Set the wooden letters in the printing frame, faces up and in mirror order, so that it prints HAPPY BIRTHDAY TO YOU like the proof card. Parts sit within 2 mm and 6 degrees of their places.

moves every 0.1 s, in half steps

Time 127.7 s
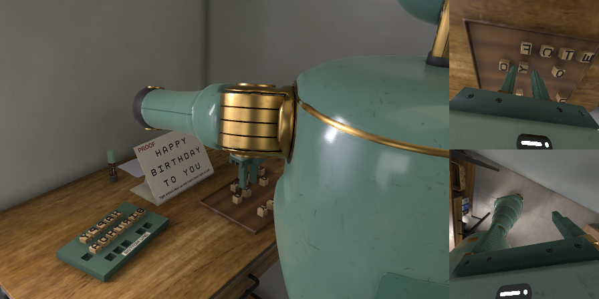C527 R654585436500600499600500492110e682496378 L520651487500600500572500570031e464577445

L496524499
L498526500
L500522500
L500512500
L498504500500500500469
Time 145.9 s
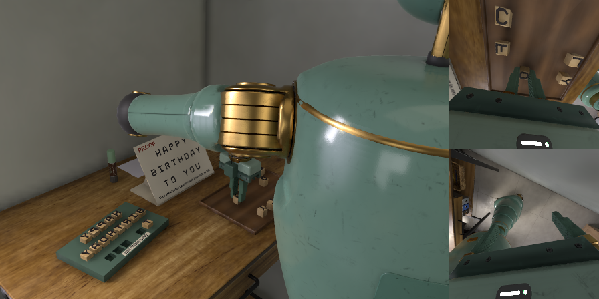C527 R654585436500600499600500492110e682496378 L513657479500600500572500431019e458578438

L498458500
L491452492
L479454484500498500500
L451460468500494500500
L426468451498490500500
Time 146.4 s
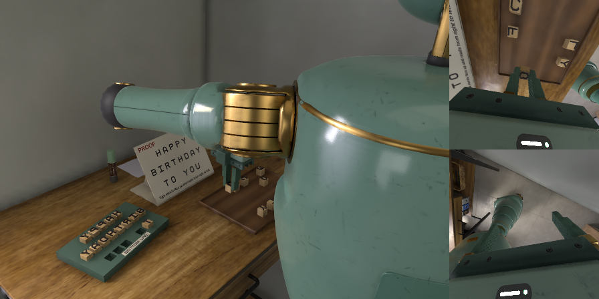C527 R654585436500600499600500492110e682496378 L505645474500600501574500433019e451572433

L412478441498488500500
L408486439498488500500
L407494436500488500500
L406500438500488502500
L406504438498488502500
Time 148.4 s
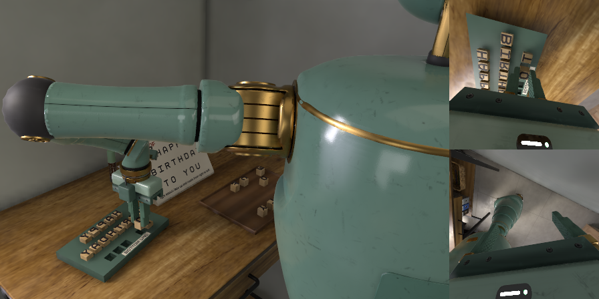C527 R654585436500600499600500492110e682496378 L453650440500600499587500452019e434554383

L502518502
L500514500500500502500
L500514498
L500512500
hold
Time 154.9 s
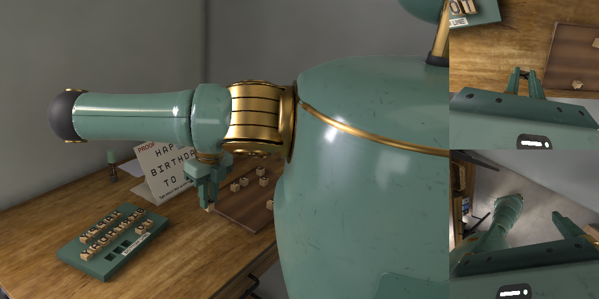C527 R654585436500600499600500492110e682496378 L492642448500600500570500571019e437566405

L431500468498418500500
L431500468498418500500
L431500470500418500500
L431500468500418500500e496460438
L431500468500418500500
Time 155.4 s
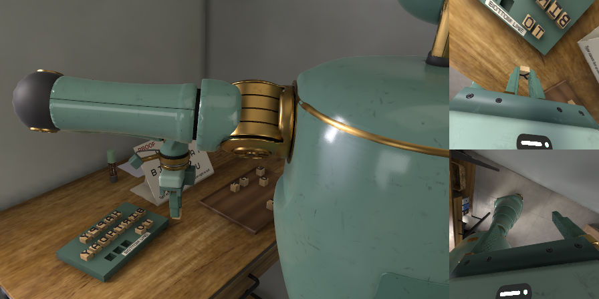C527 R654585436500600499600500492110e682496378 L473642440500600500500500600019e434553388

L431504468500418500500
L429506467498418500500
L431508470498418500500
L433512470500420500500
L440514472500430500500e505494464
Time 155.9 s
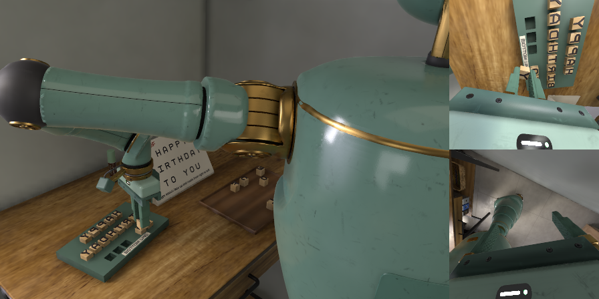C527 R654585436500600499600500492110e682496378 L454644431500600500430500572019e435546376

L451512478500444500500
L470512488500466502500
L487512493500484502500
L498512500500494500500
L500512500
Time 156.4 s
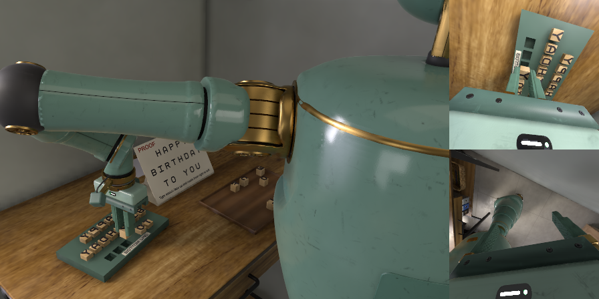C527 R654585436500600499600500492110e682496378 L447647428500600500412500548019e436546373

L500508500
hold
hold
hold
L500510498
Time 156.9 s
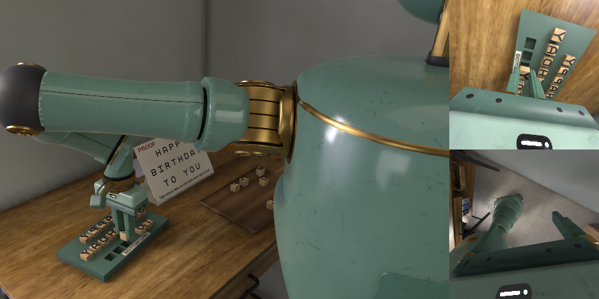C527 R654585436500600499600500492110e682496378 L447649428500600500412500548019e435547374

L499520496500500502500
L498520498
L500514500
L500512500
L500512498
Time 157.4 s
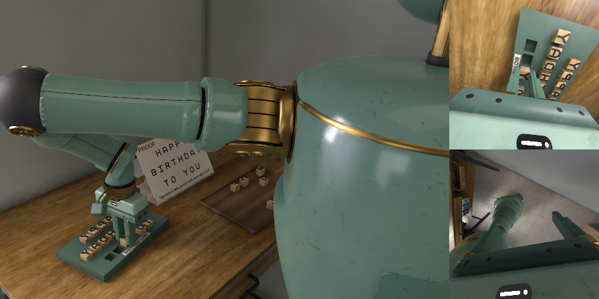C527 R654585436500600499600500492110e682496378 L446654427499600500412499548019e435549376

hold
hold
hold
L500504500
L500508500500500500514
L500506500500500500512
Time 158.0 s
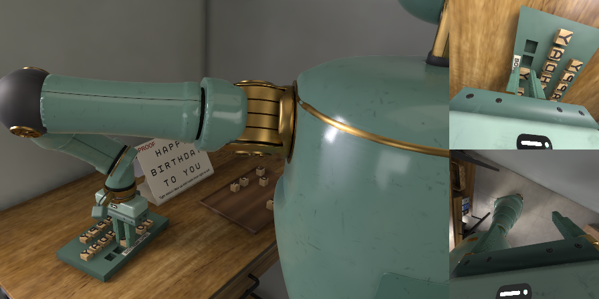C527 R654585436500600499600500492110e682496378 L446655427499600500412499548021e435549377

hold
hold
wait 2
L502482500500500498500
L502464500
L507456504500508500500
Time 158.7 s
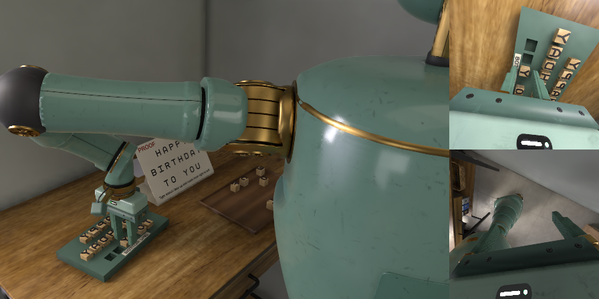C527 R654585436500600499600500492110e682496378 L447652428500600500412500548031e435548375

L518460514500520500500
L536466532500542500500
L555472550500562500500
L567480560500574500500
L573486564500580500500
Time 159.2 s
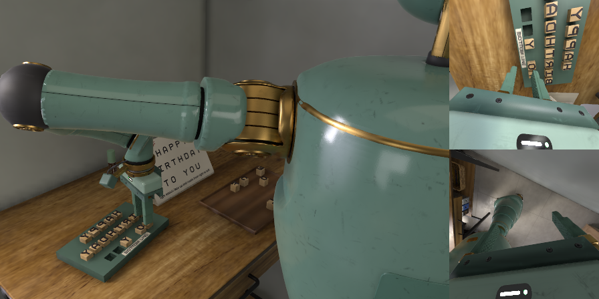C527 R654585436500600499600500492110e682496378 L458643438500600500441500581031e434549381

L573492562500580500500
L573496564500580500500
L573500564500582500500
L573500564502582500500
L573498566502580500500
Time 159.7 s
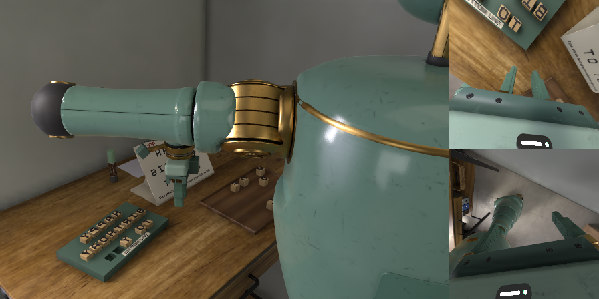C527 R654585436500600499600500492110e682496378 L478642455500600500514500599031e436562402

L573498564500580500500e528540585
L573498564500582500500
L573498566502582500500
L573500564502582500500
L573498564502582500500
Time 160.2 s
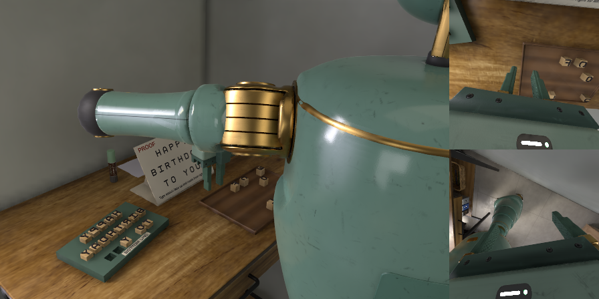C527 R654585436500600499600500492110e682496378 L498642472500600500579500562031e446572425

L575498562500580500500
L575500564500580500500
L573504564502582500500
L573508564502582498500
L573512564500582498500
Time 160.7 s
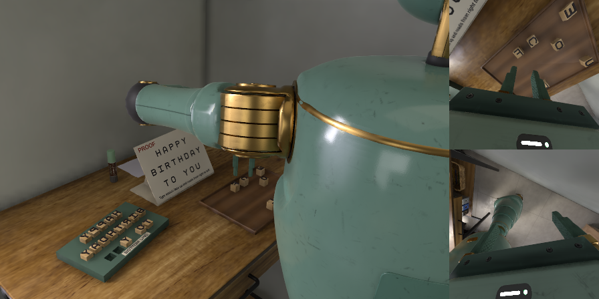C527 R654585436500600499600500492110e682496378 L518644490500600499599500490031e464573445

L571514561500580500500
L563516553502570500500
L551518543502556498500
L531518527502534498500
L512518513502516498500
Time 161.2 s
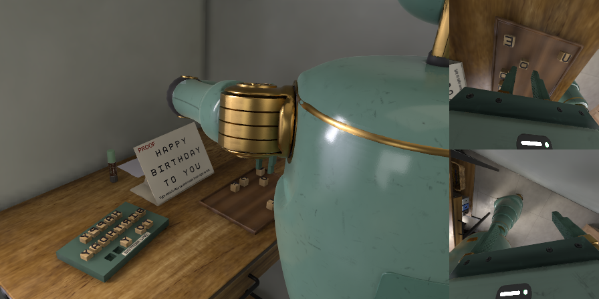C527 R654585436500600499600500492110e682496378 L533648503499600499578500437031e482574456

L502518502
L500514500
L500508500
hold
hold
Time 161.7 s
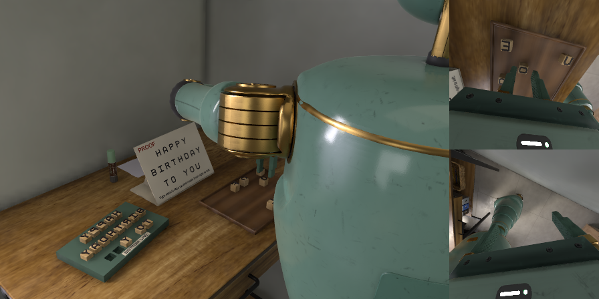C527 R654585436500600499600500492110e682496378 L534651503500600500576500436031e483576456

hold
hold
L496512499
L496526501
L498528500
L500522500
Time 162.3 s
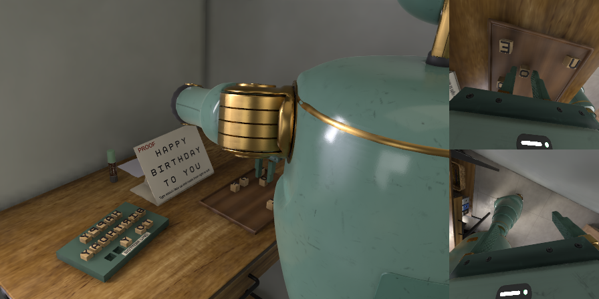C527 R654585436500600499600500492110e682496378 L533656503500600500577500436031e483578455

L500512500
L500504498500500500469
hold
hold
hold
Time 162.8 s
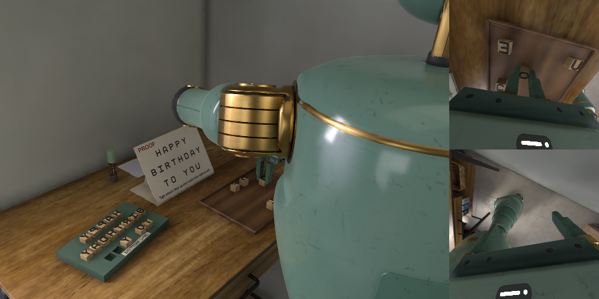C527 R654585436500600499600500492110e682496378 L533657503500600500577500436019e484579455

L500498500
hold
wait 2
L500478500
L498458498
L490450490
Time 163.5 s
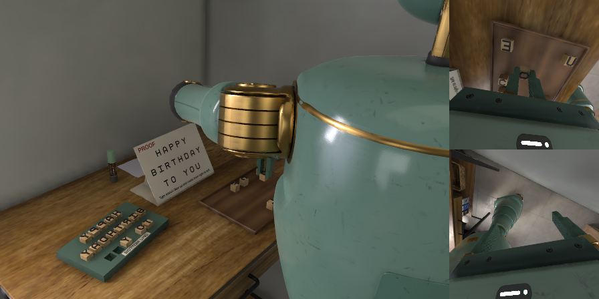C527 R654585436500600499600500492110e682496378 L533651503500600500576500436019e482577455

L476454479500498500500
L452462456498496500500
L427468434498496500500
L412476421498494500500
L407484414498494502500
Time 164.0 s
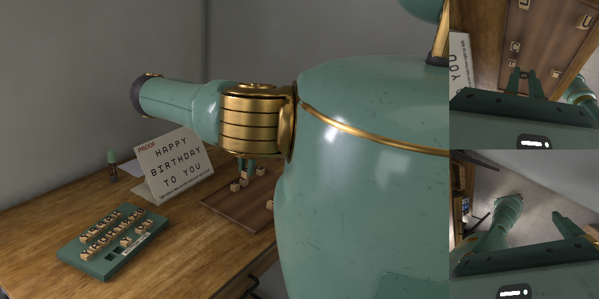C527 R654585436500600499600500492110e682496378 L516642488500600501579500439019e463570446

L405494414498494502500
L405500414498494500500
L405502414498494500500
L405502414498494502500
L405502414500494502500
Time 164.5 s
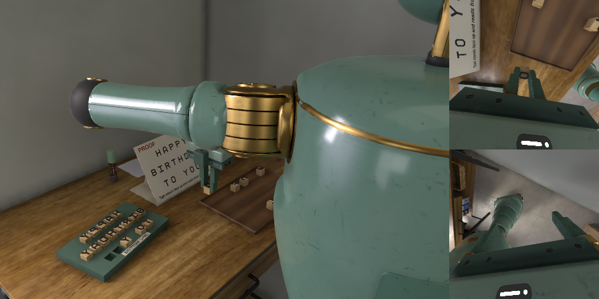C527 R654585436500600499600500492110e682496378 L491642465500600500582500443019e442565420

L407502414500494500500
L407502414498494500500
L407502414498494500500
L407504414498494500500
L407508414500494500500e499466385
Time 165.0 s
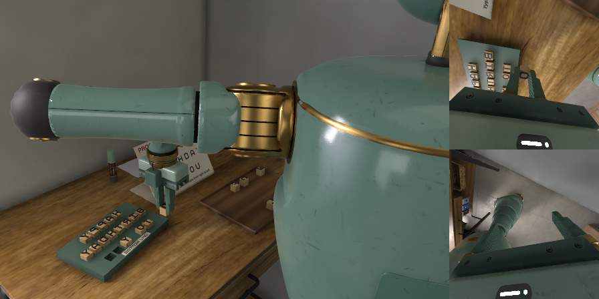C527 R654585436500600499600500492110e682496378 L465643442501600500585500448019e434556388

L407510416500494500500e508468391
L410510419500494500500e515474405
L421512427
L438514443500496502500
L460514465
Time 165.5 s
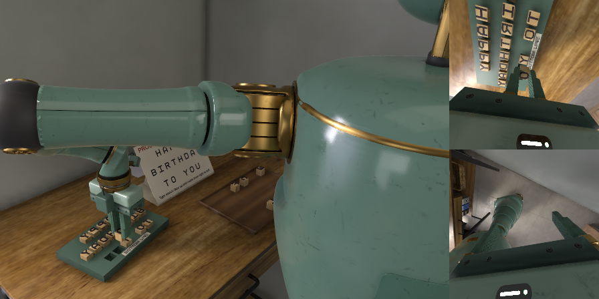C527 R654585436500600499600500492110e682496378 L444646423500600500587500452019e437549365

L480512486
L495512495
L500512498
L500508500
hold
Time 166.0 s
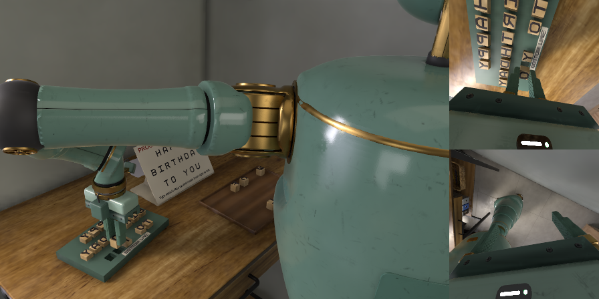C527 R654585436500600499600500492110e682496378 L443649422500600500587500452019e437549365

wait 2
L502502502
L503504505
L504510503498500502500
L502514500
L500516500500500500500
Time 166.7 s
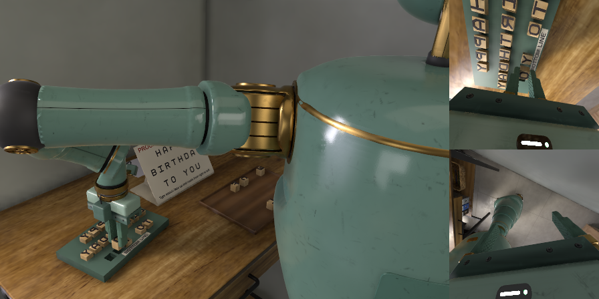C527 R654585436500600499600500492110e682496378 L443651422499600499588500452019e436550367

L500514500
L500512500
L500510500
L500510500
hold
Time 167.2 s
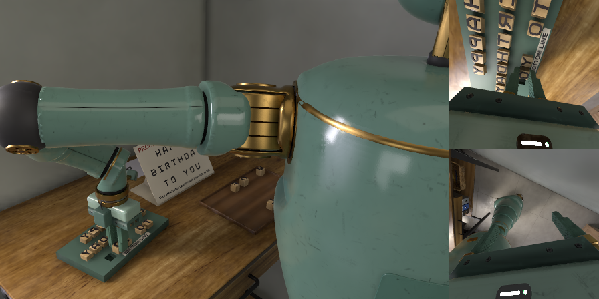C527 R654585435500600500600500492110e682496378 L444654422499600499587500452019e436551369

hold
L500498500
hold
L500504500
L500508500500500500515
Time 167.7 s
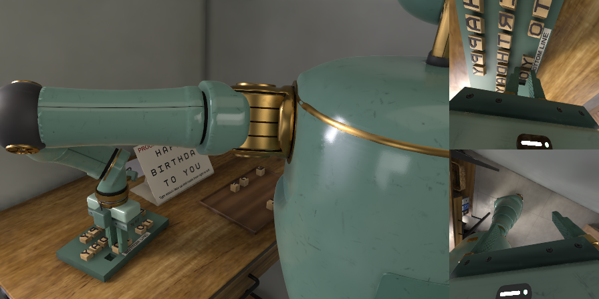C527 R654585436500600499600500492110e682496378 L443655422499600499587500452019e436552369

L500506500500500500512
hold
hold
hold
hold
L500480500
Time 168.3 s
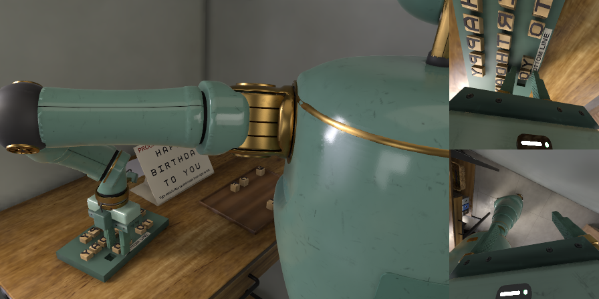C527 R654585436500600499600500492110e682496378 L443655422499600499587500452031e436552370

L502462500500500498500
L511458506500504498500
L525462515500512500500e502496492
L554466535500524500500e495506515
L579472555500536500500e488514549
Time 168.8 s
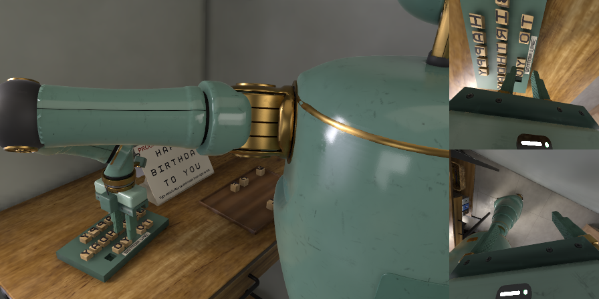C527 R654585435500600499600500492110e682496378 L450645426500600500583500444031e436550368

L595480564500542500500e486522579
L603486568500544500500e487530593
L604492570500546500500e495538607
L604498570500548500500
L604500570500548500500
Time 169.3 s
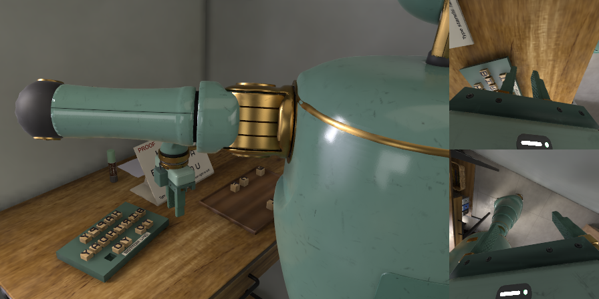C527 R654585436500600499600500492110e682496378 L477643445500600500552500415031e434559394

L605498568500546500500
L604498570502546500500
L604498570502546500500
L604498570500546498500
L605498568500546498500e572514608
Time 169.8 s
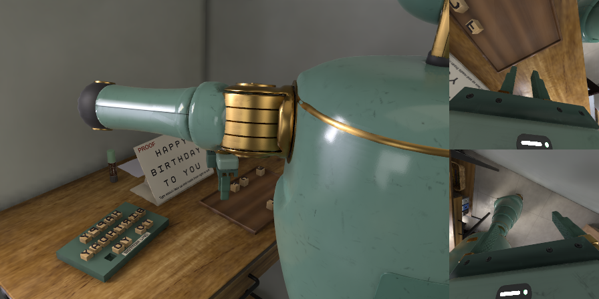C527 R654585436500600499600500492110e682496378 L506643464500600500511500401031e446569427

L607498568500546500500
L604500570502546500500
L604504570502546498500
L604508570500546498500
L604510570500546500500
